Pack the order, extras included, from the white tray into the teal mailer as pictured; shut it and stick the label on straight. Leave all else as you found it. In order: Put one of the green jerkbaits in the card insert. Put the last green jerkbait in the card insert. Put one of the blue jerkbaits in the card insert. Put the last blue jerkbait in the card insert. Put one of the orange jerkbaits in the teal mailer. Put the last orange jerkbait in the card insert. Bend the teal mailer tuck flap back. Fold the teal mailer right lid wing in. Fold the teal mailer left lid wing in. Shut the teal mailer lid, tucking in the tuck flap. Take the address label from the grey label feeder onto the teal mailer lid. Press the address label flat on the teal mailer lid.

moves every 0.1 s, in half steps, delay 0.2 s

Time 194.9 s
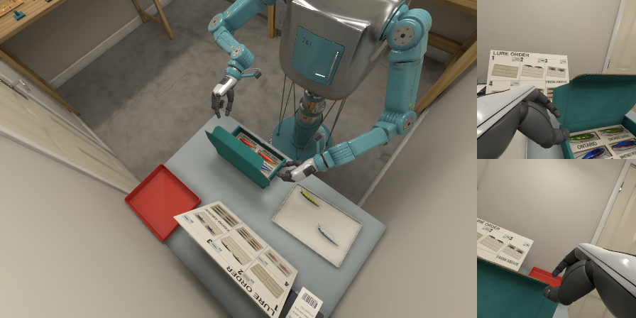C565 R465684383498580440423460450012t515527624i516566626m506543574e465673494 L523710329435565539555506583015t515474624i515432626m507456573e629696367

R420540517487504432500 L497454454524478503500
R428546503482506437500 L493458458520478504500
R443546492484508448500 L485470468516480502500
R461544484488508461500 L479482478512484503500
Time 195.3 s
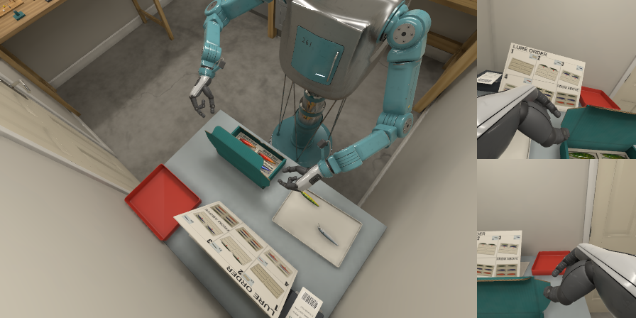C565 R449691387534565432411498454012t515527624i516566626m506543574e464669503 L522700319427556539541491591014t515473624i515432626m507456574e624694363

R482534480493506475500 L480494492507490503500
R499524482496502488500 L482502501
R504512489
hold
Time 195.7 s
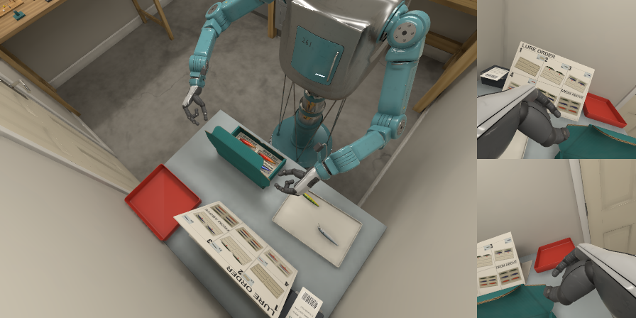C565 R444698383543553427411513457012t515527624i516566626m506543574e465671500 L518698316423552537534486593014t515473624i515432626m507456574e619694363

R500500500500502500500
L500502500
hold
hold
